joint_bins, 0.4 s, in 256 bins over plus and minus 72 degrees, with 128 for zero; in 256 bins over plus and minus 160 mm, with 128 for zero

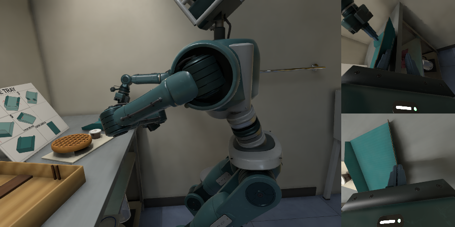R joints 76 36 -72 53 91 -72 6, 649 -268 843, 24 33 -91, 15 -94 -30, 1. L joints 66 3 -104 96 -8 -59 22, 452 -189 820, 73 -58 -37, -50 -8 -87, 40. Torso joints 319. Base. Camera -39 760 1147, 31 -91 -26, -95 -31 -6

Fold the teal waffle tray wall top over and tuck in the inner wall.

128 128 127 130 126 128 130 1 129 129 129 128 130 129 127 93 128 128 128 128
